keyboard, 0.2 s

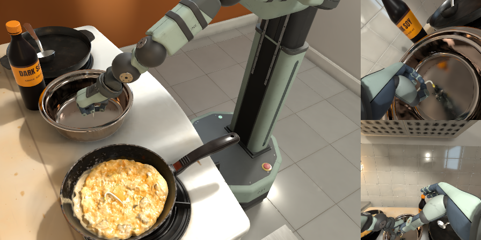R -93 304 834, -4 57 -82, -95 -28 -15, 81, tips 13 -10 103, 18 89 104, 3 90 105, -11 90 102. L -185 652 641, -1 99 13, 99 0 13, 0, tips 14 -30 90, 16 -44 92, 6 -37 57, -8 -35 51. Camera 695, 6 72 69, 100 -8 0

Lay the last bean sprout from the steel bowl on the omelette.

L> d2 r21 s4 k2 q1 j3
